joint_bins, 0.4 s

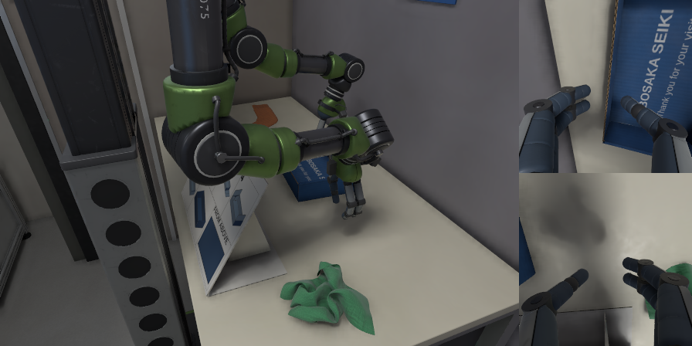R joints -13 -11 94 39 -77 94, 377 -89 106, 2 -2 -100, 3 -100 2, 45, tips 0 -31 145, 12 31 147, -12 31 146. L joints 3 17 62 -3 -107 -8, 538 247 106, 21 -3 -98, -97 8 -21, 40, tips 0 29 145, 12 -28 146, -12 -28 147. Torso joints 842. Base. Camera 0 -667 625, 23 81 -53, 95 -30 -4

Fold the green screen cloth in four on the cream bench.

180 119 134 126 89 79 92 128 128 128 128 128 128 128 128 128 128 128 128 128 128 128 81 128 128 128 128 128 128 128 128 128 128 128 128 128
